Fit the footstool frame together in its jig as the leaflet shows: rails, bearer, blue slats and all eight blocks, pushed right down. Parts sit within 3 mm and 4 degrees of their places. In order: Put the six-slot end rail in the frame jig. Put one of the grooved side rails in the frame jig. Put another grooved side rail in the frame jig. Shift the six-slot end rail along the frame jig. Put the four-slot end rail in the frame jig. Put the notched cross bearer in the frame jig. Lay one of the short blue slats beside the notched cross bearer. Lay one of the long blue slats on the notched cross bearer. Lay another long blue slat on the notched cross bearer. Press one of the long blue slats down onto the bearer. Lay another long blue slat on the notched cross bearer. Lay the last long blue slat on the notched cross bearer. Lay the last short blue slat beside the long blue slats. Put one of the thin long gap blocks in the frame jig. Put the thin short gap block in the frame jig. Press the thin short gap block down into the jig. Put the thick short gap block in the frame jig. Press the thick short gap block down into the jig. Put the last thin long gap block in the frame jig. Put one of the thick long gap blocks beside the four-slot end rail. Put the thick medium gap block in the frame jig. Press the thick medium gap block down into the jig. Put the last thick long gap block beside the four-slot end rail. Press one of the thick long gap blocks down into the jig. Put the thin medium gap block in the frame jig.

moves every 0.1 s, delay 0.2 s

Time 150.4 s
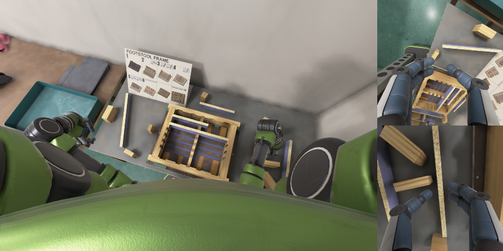C569 R601721294493597476404500528030t500476646i512523647m488523647e551654236 L396667302500600500495500600024t500521646i512480646m488480646e457654239 E500569

R500505499
R501511499
R501522499
R501532500
R500539499
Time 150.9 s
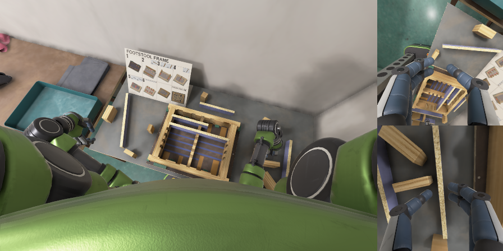C569 R601723294493597476404500528030t500476646i512523647m488523647e551654236 L396667302500600500495500600024t500521646i512480646m488480646e457654239 E500569

R500540500t500504500i500495500m500495500
R500533499t500505500i500494500
R500525499t500505500i500494500m500494500
R500514499t500505500i500494500m500494500
Rt500505500i500494500m500494500
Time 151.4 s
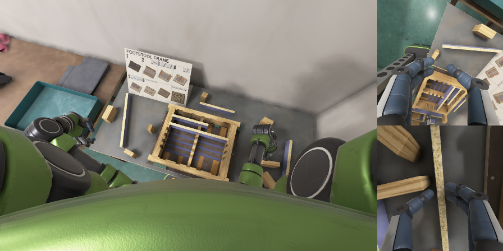C569 R601737294493597476404500528023t500479646i512519647m488519647e553654239 L396667302500600500495500600024t500521646i512480646m488480646e457654239 E500569

Rt500505500i500494500m500494500
Rt500505500i500494500m500494500
Rt500505498i500495498m500496498
Rt500514494i500489495m500489495
Rt500522488i500482491m500483491
Rt500523487i500481490m500482491
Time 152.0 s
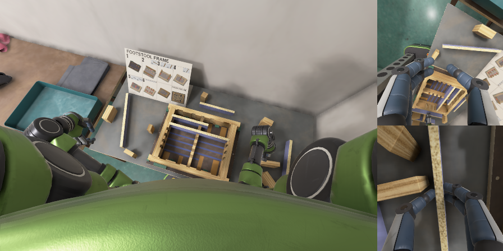C569 R601740294493597476404500528013t500484646i512514648m488514648e553654240 L396667302500600500495500600024t500521646i512480646m488480646e457654239 E500569

Rt500523488i500480490m500481491
Rt500522489m500480491
hold
hold
R500491499
R500481499
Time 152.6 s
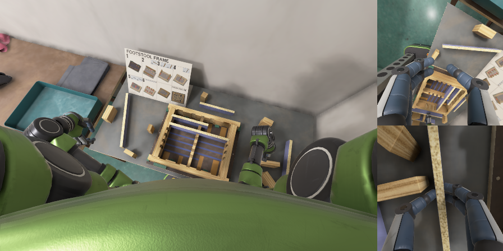C569 R601740294493597476404500528010t500486644i512513647m488513647e553654240 L396667302500600500495500600024t500521646i512480646m488480646e457654239 E500569

R500462499
R499445500
R495432501500498499500
R488429502500495499500
R472442507499487498500
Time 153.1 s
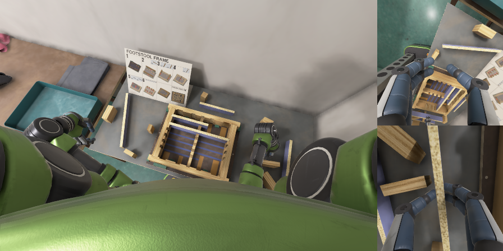C569 R601728294493597476404500528010t500486644i512513647m488513647e552654237 L396667302500600500495500600024t500521646i512480646m488480646e457654239 E500569

R455459512499478498500
R442477516498471497500
R436487517499468497500
R434494517499468496500
R434498517500468497500
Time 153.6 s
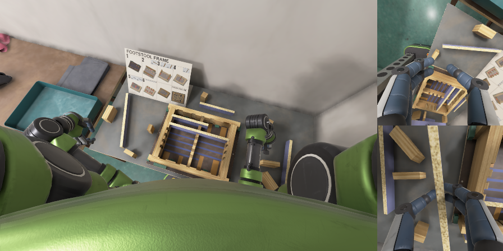C569 R587709298503597475400504504010t500486644i512513647m488513647e553653229 L396667302500600500495500600024t500521646i512480646m488480646e457654239 E500569

R432499518501467497500
R431500518501466497500
R429500518501465497500t500521490i500479490
R428501518501464497500
R427501518502464497500
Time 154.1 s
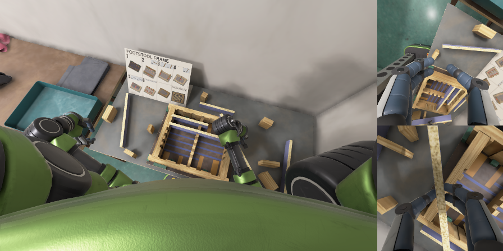C569 R561708305520596480409510460010t500486644i512513647m488513647e564652228 L396667302500600500495500600024t500521646i512480646m488480646e457654239 E500569

R427501518502464498500
R427502518503464498500
R428505518503465498500
R431510517503466498500
R437515516503469499500
